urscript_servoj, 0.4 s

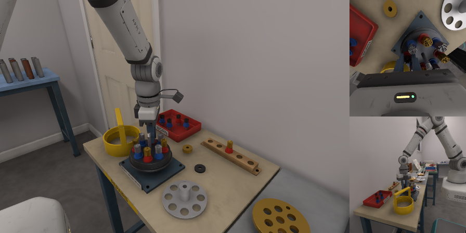R joints -37 30 114 0 36 72, 446 290 886, 0 0 -100, -58 -82 0, 19. Torso joints 486. Base. Camera 227 -193 1243, 47 74 -47, 84 -54 -1
servoj([-0.6464, 0.5233, 1.9821, -0.0045, 0.6364, 1.2651])
rq_move(212)
set_torso([0.486])
set_base([0.000, 0.000, 0.0000])

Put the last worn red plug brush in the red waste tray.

servoj([-0.6443, 0.4836, 1.9670, 0.0022, 0.6905, 1.2576])
rq_move(228)
